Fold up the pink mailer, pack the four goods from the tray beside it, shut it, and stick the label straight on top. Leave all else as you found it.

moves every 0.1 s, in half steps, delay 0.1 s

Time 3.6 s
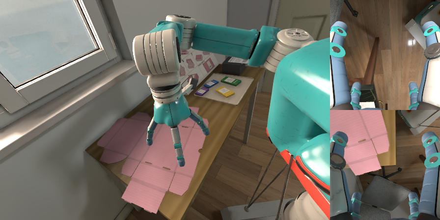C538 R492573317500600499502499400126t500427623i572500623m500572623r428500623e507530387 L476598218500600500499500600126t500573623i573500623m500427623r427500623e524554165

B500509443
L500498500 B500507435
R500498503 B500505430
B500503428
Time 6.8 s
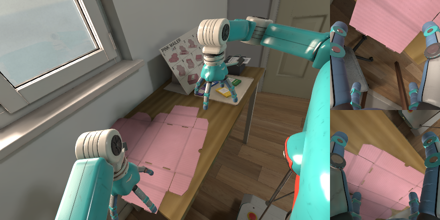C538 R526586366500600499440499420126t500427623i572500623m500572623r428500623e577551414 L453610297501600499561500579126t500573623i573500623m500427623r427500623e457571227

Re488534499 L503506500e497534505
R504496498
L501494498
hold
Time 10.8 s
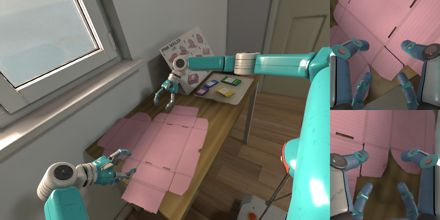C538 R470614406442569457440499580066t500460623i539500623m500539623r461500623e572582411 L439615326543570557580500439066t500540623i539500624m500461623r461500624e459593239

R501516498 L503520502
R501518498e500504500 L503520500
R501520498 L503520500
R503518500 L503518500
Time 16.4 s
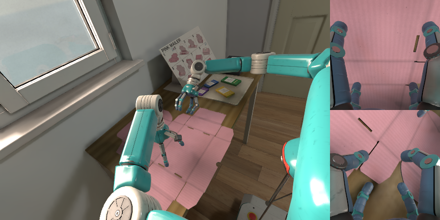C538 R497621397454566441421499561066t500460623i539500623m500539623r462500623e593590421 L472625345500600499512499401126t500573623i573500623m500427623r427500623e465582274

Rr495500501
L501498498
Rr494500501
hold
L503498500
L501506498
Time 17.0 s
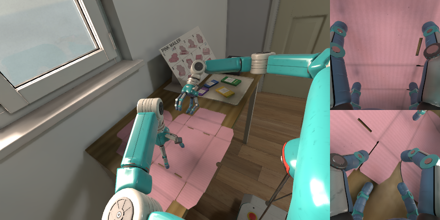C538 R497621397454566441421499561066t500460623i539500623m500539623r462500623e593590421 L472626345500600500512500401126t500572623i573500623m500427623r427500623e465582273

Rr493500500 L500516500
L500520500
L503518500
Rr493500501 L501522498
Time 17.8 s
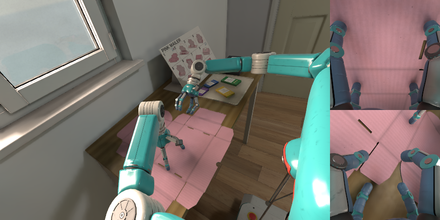C538 R497620397454566441421499561066t500460623i539500623m500539623r461500623e593590420 L472629345500600500512500401126t500574622i574500622m500427623r426500623e465584274

hold
Lr502500501
R496500495496500502500 Li497500502m500500501
R493500490491500506500 Lt500496502
R489498487490500507500 L501534498
R488498489490500507500 Lt500495502r503500501
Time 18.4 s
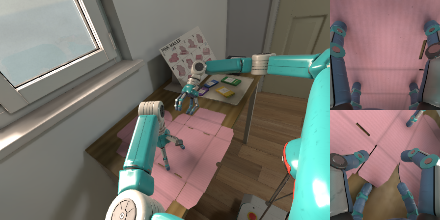C538 R496620396452563439421499561066t500460623i539500623m500539623r459500623e593591420 L472629345500600500512500401126t500574622i574500623m500427623r426500623e465584274

R491494491491500506500
R492492494494500505500r499500500 Li497500501
R493488495494500505500r502500500 Lt500494503
R493482495r505500500 Lr504500502
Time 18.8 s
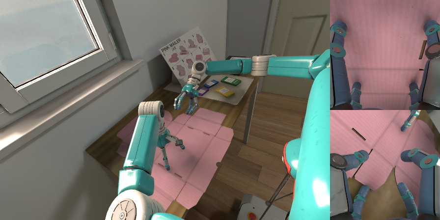C538 R495618395449558436421499562066t500460623i539500623m500539623r451500623e594593420 L472629345500600500512500401126t500574622i574500623m500427624r426500623e465584274

R493474493495500504500r508500500 Li496500502m500501500
R490468490494498505500r510500500 Lt500493502m500501499
R487464484494498505500r513500500
R483464478494500505500r516500500
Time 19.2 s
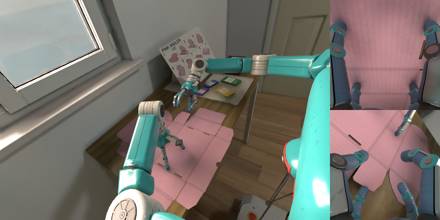C538 R495613394449556435421499561066t500460623i539500623m500539623r449500623e594592420 L472629345500600500512500401126t500574623i574500623m500427623r426500623e465584274

R484478481r518500500 Lt500493502
R486496485495498504500r517500500 Lt500492503i495500502r505500502
Rr509500501 Lm500501501
Rr501500502
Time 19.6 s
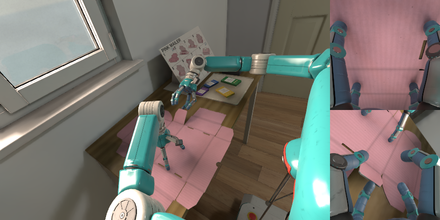C538 R493609392448554434421499561066t500460623i539500623m500539623r470500621e592591420 L472629345500600500512500401126t500574622i574500623m500427622r426500623e465584274

R497502498r496500503
Rr492500503 Lt500491503m500501501
Rr489500503 Lr506500502
R495502494r487500503 Li494500501
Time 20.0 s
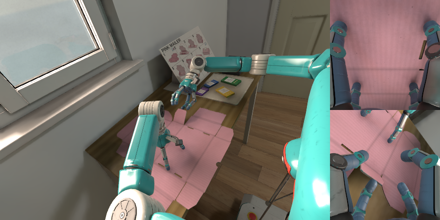C538 R493608392448553433421499561066t500460623i539500623m500539623r472500622e592591420 L472629345500600500512500401126t500574623i574500623m500427623r426500623e465584274

R486494482497500500500r485500502 Lm500501501
R473488466496500502500r483500502e480496493 Lt500490504
R460494452r482500502e468496490 Li494500502r506500503
R453504445r480500503 Li494500503m500502501r506500503e497510493
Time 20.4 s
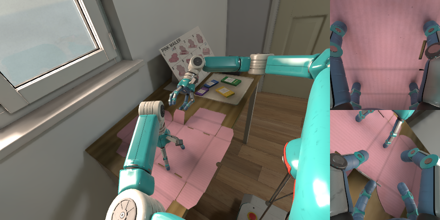C538 R490605387447551433421498561066t500460623i539500623m500539623r470500621e590590419 L472629345500600500512500401126t500574623i573500622m500427623r427500623e465584274

R455518443r477500503
R455522446 Lt500490503
R462532453r495500499 Lt500489503r507500502
R468544462r500500499
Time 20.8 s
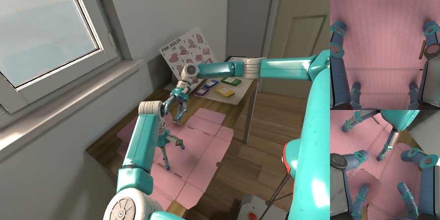C538 R481609375447551432421499561066t500460623i539500623m500539623r449500624e581591415 L472629345500600500512500401126t500574623i573500623m500427623r427500623e465583274

R477542477r504500500
R488530489r505500500 Li493500503m500503501
R501498506r505500500
R513472516r502500500 Lt500488504
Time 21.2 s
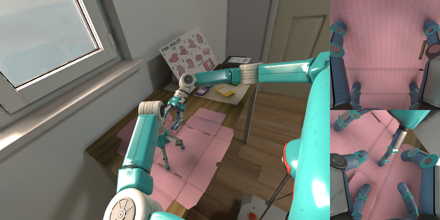C538 R477616371447551433421499561066t500460623i539500623m500539623r457500623e577595411 L472629345500600500512500401126t500574622i573500623m500427623r427500623e465583274

R523454533 Lr508500503
R531456542r502500500
R532468545r502500500
R531486542e535488520
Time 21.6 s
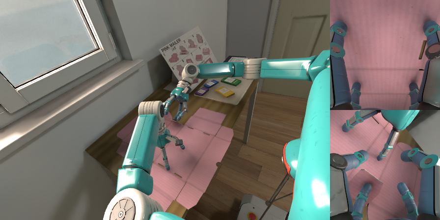C538 R483608378447551433421499561066t500460623i539500623m500539623r459500623e582592415 L472629345500600500512500401126t500574623i573500623m500427623r427500623e465583274

R536496533 Lt500487504
R542500520502500497500
R562500492510500493500 Lr509500503
R582498465519500487500 Li492500503m500504501
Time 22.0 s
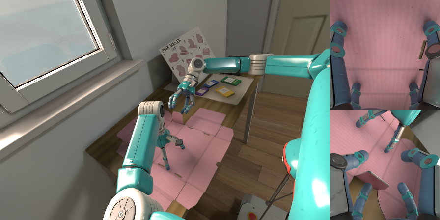C538 R492606384447553434421499561066t500460623i539500623m500539623r460500623e590590419 L472629345500600500512500401126t500574623i573500623m500427623r427500623e465583274

R591502437531502480500 Lt500487505
R586508417545504475500 Lt500486505r509500504
R568516404554506472500 Lm500504502
R551522401561508470500
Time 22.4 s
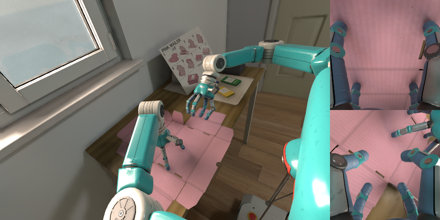C538 R512609369456577453422493562066t500460623i539500623m500539623r460500623e600580425 L472629345500600499512499401126t500573623i573500623m500427622r427500623e465583274

R542524400562510471500
R538526405563510474500
R536530415557510479500 Lr510500503
R530532430548508485500 Lt500486504
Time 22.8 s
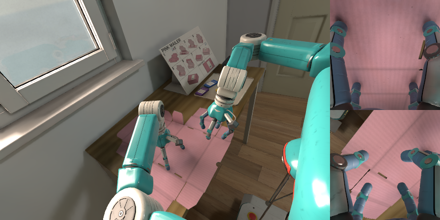C538 R522615348472596498423479561066t500460623i539500623m500539623r460500623e576566415 L472629345500600500512500401126t500573623i573500623m500427623r427500623e465583274

R520536458532504493500e427490431
R510536483515502503500
R504524498 Li491500503
R500508500502500501500 Lm500505502
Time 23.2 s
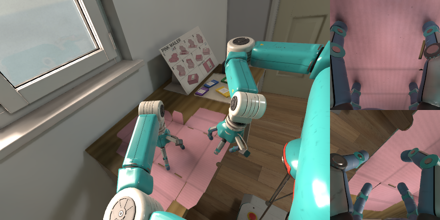C538 R526623341475595519425469558066t500460623i539500623m500539623r460500623e558564401 L472629345500600499512499401126t500573623i573500623m500427623r427500623e465583274

R497500500500500500500
hold
R499500502500500500500
R499506502505500506500
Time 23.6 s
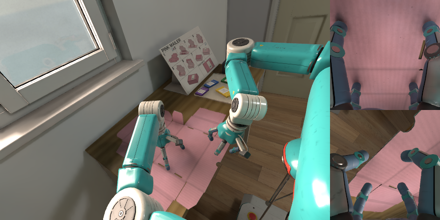C538 R526623341474595519425468558066t500460623i539500623m500539623r460500623e558565400 L472629345500600499512500401126t500573623i573500623m500427623r427500623e465583274

R499514502511500515500
R495518504515500520500 Lt500486503
R490514507516500519500
R484502513511500513500
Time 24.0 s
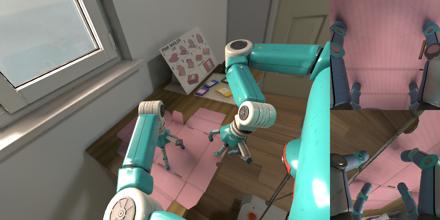C538 R525626341464589527430455555066t500460623i539500623m500539623r460500623e556566398 L472629345500600500512500401126t500573623i573500623m500427623r427500623e465583274

R481486516505500506500 Lt500485504i491500504
R482466514504500505500
R482452514504500505500t500503500 Li490500504
R474446523505500506500t500507500e512458511 L501534498m500505502
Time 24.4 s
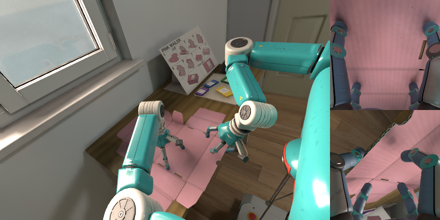C538 R522622344458585531432448552073t500453623i539500623m500539623r460500623e556563397 L472629345500600500512500401126t500573623i573500623m500427623r427500623e465583274

R462444529505500506500t500511500e515456510
R451454538t500514500e520466517
R444470544t500514499 Lt500485505i490500503r510500504
R440488546498502499500t500513499
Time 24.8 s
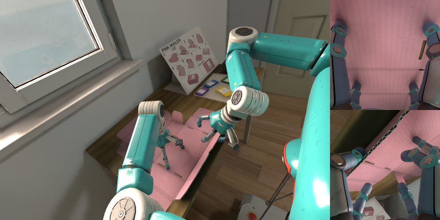C538 R515612349456583533434445551070t500456624i539500623m500539623r460500623e559555400 L472629345500600500513500401126t500573623i573500623m500427623r427500623e465583274

R439504548t500511498
R449516540498500499500t500510499
R465518529
R489504509t500508499 Lt500486504r511500503
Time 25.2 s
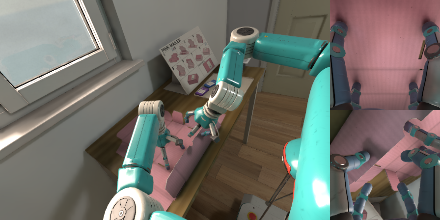C538 R504613357457585532433447552063t500462623i539500623m500539623r460500623e561556403 L472629345500600499513499401126t500572623i573500623m500427623r427500623e465583274

R511490491t500505499 Lm500506502
R531484478502500501500t500503499
R543486467500500503500t500500499
R547494465497500500500t500498500e493492490
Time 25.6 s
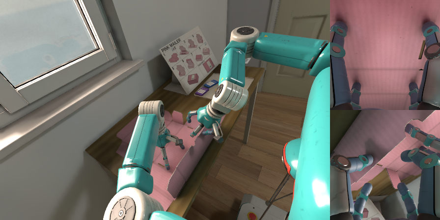C538 R509611354457584533433446551058t500468622i539500623m500539623r460500623e561556403 L472629345500600499513499401126t500572623i573500623m500427623r427500623e465583274

R545500468492498494500t500496501e498498499 Lm500506503
R539496479476492485500t500496501e523504523
R531488490461488475500t500495501
R531486498450486470500 Lt500487504
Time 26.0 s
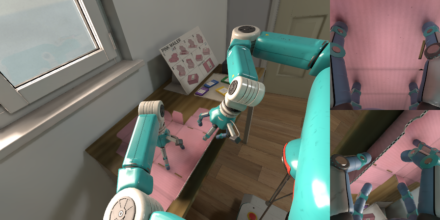C538 R519610348464592516426462555063t500463623i539500623m500539623r460500623e565556407 L472629345500600500513500401126t500572623i573500623m500427623r428500623e465583274

R533486499443482469500
R536494508441480480500
R538502519440480494500
R540514531440480511500 Lr510500504
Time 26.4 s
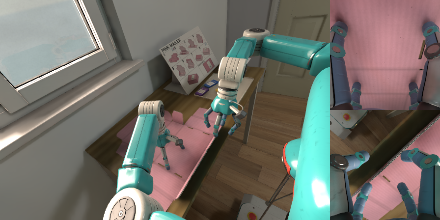C538 R527608348479595476416495553065t500461623i539500623m500539623r460500623e578563417 L472629345500600500513500401126t500572623i573500623m500427623r428500623e465583274

R539522538442482523500
R535524540450486526500 Lt500488504m500506502
R527520534459490523500
R519516526468492517500 Lr509500503
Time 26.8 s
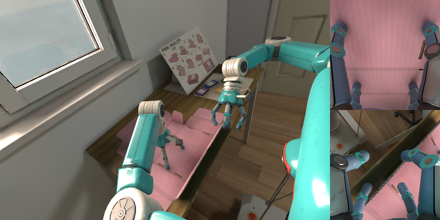C538 R535612355470573438410500544065t500461623i539500623m500539623r460500623e608579426 L472629345500600500513500401126t500572623i573500623m500427623r428500624e465583274

R512512518479494512500
R506506509490496507500
Lm500506502
Lt500489504
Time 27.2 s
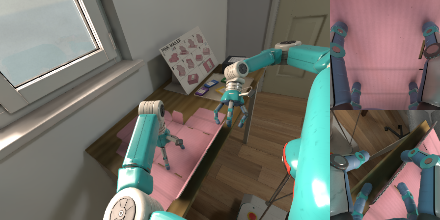C538 R538613358467561428409499540065t500461623i539500623m500539623r460500623e621586426 L472629345500600500513500401126t500572623i573500623m500427623r428500623e465583274

hold
hold
Lt500489503m500506502
R499502502 Lt500490503
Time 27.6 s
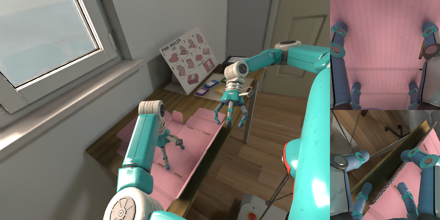C538 R538613358467561428408499540065t500461623i539500623m500539623r460500623e621586426 L472629345500600499513499401126t500572624i573500623m500427623r428500623e465583274

R496502502
R496502502498500499500
hold
Lt500491503r509500502
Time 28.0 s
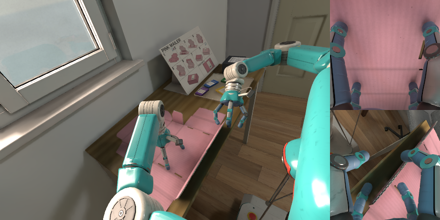C538 R537614358468561428408499540065t500461623i539500623m500539623r460500623e620586426 L472629345500600499513499401126t500572624i573500623m500427623r428500623e465583274

hold
R494498505
R482492514 Lr508500503
R471486524500504503500 Li491500503
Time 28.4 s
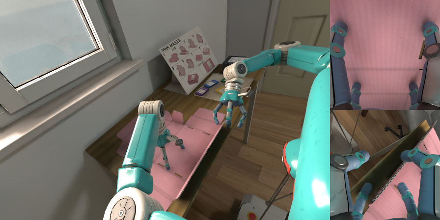C538 R537614358468561428408499540065t500461623i539500623m500539623r460500623e620586426 L472629345500600499513499401126t500573623i573500623m500427623r428500623e465583274

R458478531500510507500 Lt500492502
R446474531500518514500
R437474516499526519500
R436478496497528518500r501500500 Lm500506502
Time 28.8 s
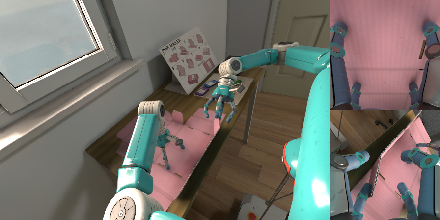C538 R525608364453557433415491552065t500461623i539500623m500539623r459500623e617586426 L472629345500600500513500401126t500573623i573500623m500427623r428500623e465583274

R441486473495520511500r502500500
R448494456495510504500e445502495 Lt500492503
R462502443496504499500
R479510436
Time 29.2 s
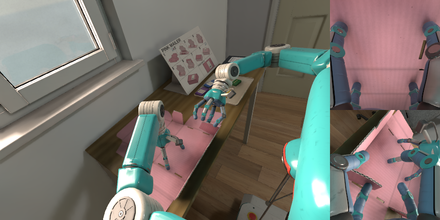C538 R515606357444553436421489560065t500461623i539500623m500539623r459500623e610587425 L472629345500600500513500401126t500573623i573500623m500428623r428500623e465583274

R497516432r502500500
R510520438
R514518453 Lr507500503
R510510475
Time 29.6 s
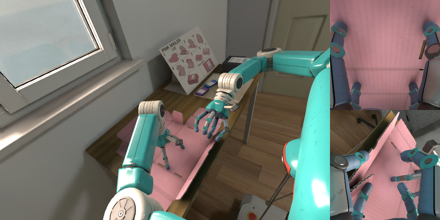C538 R515610342444552436421489560065t500461623i539500623m500539623r461500623e600590423 L472629345500600500512500401126t500573623i573500623m500428623r428500623e465583274

R498500503
R489490526 Lr507500503
R485482546
R487482557
